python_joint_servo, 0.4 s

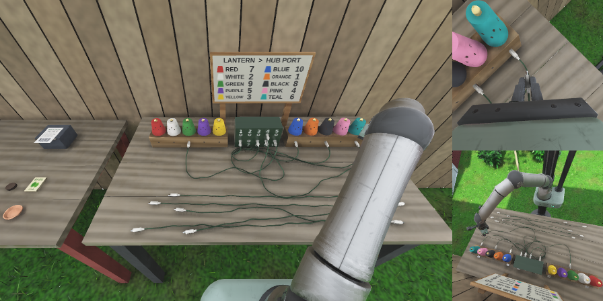R joints 33 50 -10 70 12 35 -6, 619 -461 105, 33 -27 -91, -63 -78 0, 11. Torso joints 491. Base. Head 0 46. Camera 13 150 704, 70 0 -72, 0 -100 0
arm.servo_j([0.575, 0.879, -0.170, 1.227, 0.203, 0.612, -0.113])
arm.gripper.move(0.011)
torso.move(0.491)
base.move(0.000, 0.000, 0.000)
head.move(0.000, 0.799)

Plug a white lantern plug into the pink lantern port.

arm.servo_j([0.665, 0.910, 0.004, 1.183, 0.192, 0.639, -0.407])
arm.gripper.move(0.000)
